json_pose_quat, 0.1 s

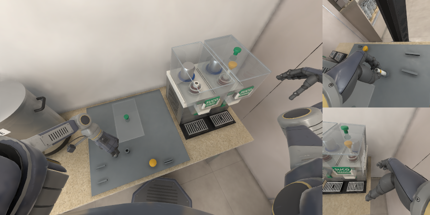R 561 -496 356, -4 50 -87, 100 8 0, 96, tips 15 -12 123, 21 106 124, 4 106 125, -13 107 122, -28 104 102. L 274 284 80, -4 5 -100, 35 94 3, 8, tips 14 -33 124, 25 -55 125, 7 -57 125, -10 -40 59, -21 -41 54. Base. Head 6 57. Camera 103 6 820, 54 5 -84, 10 -100 0
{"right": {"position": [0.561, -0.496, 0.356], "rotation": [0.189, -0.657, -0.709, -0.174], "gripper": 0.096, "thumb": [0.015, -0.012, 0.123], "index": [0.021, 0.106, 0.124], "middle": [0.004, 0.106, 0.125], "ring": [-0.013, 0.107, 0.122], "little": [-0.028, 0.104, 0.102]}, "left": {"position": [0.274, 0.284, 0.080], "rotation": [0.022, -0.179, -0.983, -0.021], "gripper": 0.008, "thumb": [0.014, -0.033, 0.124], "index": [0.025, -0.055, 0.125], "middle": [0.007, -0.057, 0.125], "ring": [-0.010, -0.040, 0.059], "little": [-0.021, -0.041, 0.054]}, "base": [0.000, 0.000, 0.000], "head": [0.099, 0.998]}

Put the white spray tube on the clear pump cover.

{"left": {"position": [0.274, 0.284, 0.090], "gripper": 0.000, "thumb": [0.017, -0.046, 0.120], "index": [0.023, -0.047, 0.123], "middle": [0.006, -0.052, 0.122], "ring": [-0.010, -0.041, 0.057], "little": [-0.021, -0.042, 0.052]}}
